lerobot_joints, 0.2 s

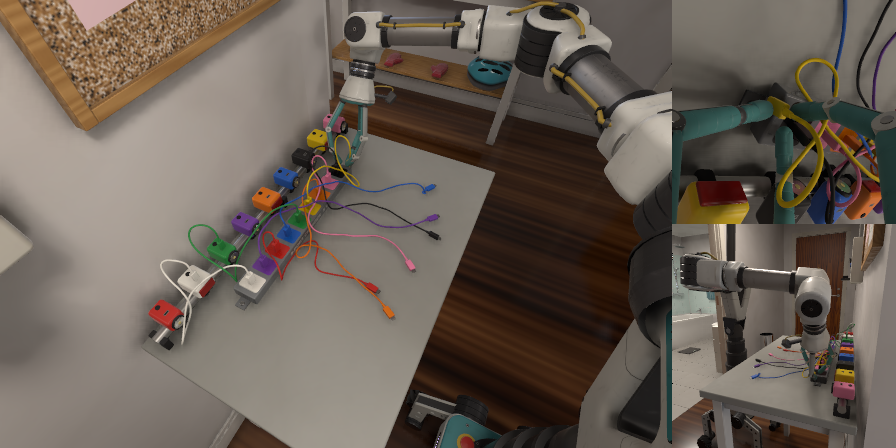R joints 97 61 -99 70 124 -82 -84, 614 -421 41, -3 51 -86, 4 86 51, 15, tips 0 -17 199, 11 6 198, -11 6 199. Torso joints 278. Base. Camera 277 201 681, 32 -53 -79, -88 -47 -4
{"j1.pos": 97.4, "j2.pos": 61.3, "j3.pos": -98.6, "j4.pos": 69.9, "j5.pos": 123.6, "j6.pos": -82.2, "j7.pos": -84.0, "grip.pos": 9, "thumb_x.pos": 0.0, "thumb_y.pos": -16.9, "thumb_z.pos": 199.5, "index_x.pos": 10.7, "index_y.pos": 6.3, "index_z.pos": 198.5, "middle_x.pos": -10.9, "middle_y.pos": 6.5, "middle_z.pos": 198.7, "t1.pos": 278.4, "forward.pos": 0.0, "left.pos": 0.0, "turn_left.pos": 0.0}

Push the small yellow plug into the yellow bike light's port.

{"j1.pos": 98.9, "j2.pos": 62.6, "j3.pos": -99.9, "j4.pos": 76.0, "j5.pos": 119.0, "j6.pos": -79.4, "j7.pos": -79.4, "grip.pos": 9, "thumb_x.pos": 0.0, "thumb_y.pos": -14.9, "thumb_z.pos": 199.5, "index_x.pos": 13.7, "index_y.pos": 7.3, "index_z.pos": 199.5, "middle_x.pos": -12.9, "middle_y.pos": 7.5, "middle_z.pos": 199.7, "t1.pos": 278.4, "forward.pos": -0.2, "left.pos": 0.0, "turn_left.pos": 0.0}
